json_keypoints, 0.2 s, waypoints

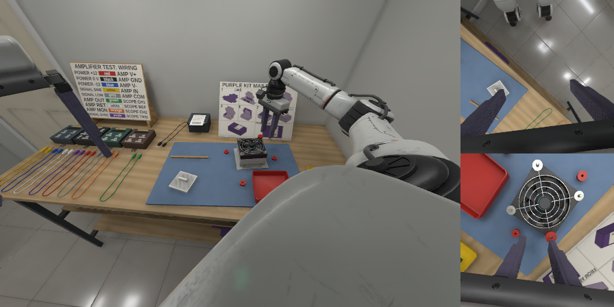R 406 -601 141, 0 1 -100, 96 -29 0, 44. L 441 15 363, 0 0 -100, 0 100 0, 128. Base. Head -47 43. Camera 127 -60 549, 50 -53 -68, -73 -69 0
{"right": {"points": [405.9, -602.6, 260.5, 375.3, -592.3, 140.6, 436.4, -610.7, 140.4]}, "left": {"points": [440.6, 15.2, 483.2, 440.7, 89.1, 363.2, 440.9, -58.9, 363.2]}, "base": [0.0, 0.0, 0.000], "head": [-0.812, 0.749]}

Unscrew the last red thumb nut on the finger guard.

{"right": {"points": [435.1, -601.2, 249.2, 419.2, -573.5, 129.2, 451.1, -628.8, 129.1]}, "left": {"points": [440.5, 15.4, 483.3, 440.5, 89.3, 363.2, 440.7, -58.7, 363.3]}}
